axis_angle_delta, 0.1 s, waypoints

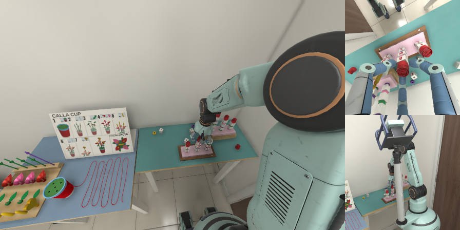R 387 -5 953, 0 0 -100, 82 57 0, 35, tips 0 -25 146, 22 13 146, -22 13 147. Base. Camera 53 199 1523, 69 -9 -72, -13 -99 0

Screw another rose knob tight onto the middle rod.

position: 0.1 0.1 0.1; rotation: 0.00 0.01 1.00 49.8; gripper: 3.4; thumb: 0.0 0.0 0.0; index: 0.0 0.0 0.0; middle: 0.1 0.0 0.0
base: 0.0 0.0 0.0
